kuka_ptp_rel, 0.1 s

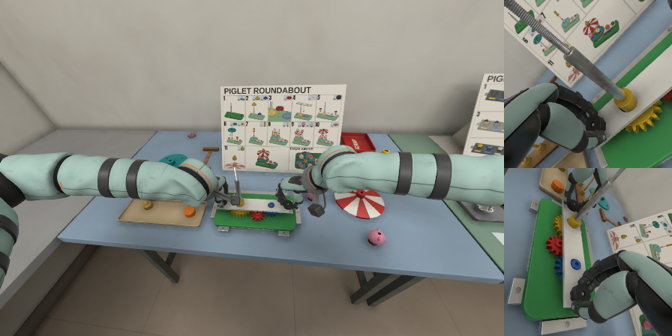R joints 104 51 -88 103 92 -49 37, 546 -6 53, -1 -1 -100, 55 84 -2, 19, tips 12 24 104, 20 55 105, 5 56 105. L joints 95 71 -83 125 77 -90 119, 531 184 53, -1 1 -100, -99 -14 0, 19, tips 14 -25 104, 20 -57 105, 5 -56 105. Torso joints 136. Base. Head 11 26. Camera 230 18 468, 73 17 -67, 18 -98 -5

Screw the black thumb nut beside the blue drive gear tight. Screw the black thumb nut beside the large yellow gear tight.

R: PTP_REL {A1 1.64, A2 -1.97, A3 -1.40, A4 1.70, A5 -4.28, A6 -8.23, A7 19.86}
R: GRIP(3.3)
L: PTP_REL {A1 -1.09, A2 2.17, A3 0.39, A4 -0.46, A5 -1.25, A6 8.34, A7 -12.00}
L: GRIP(3.1)
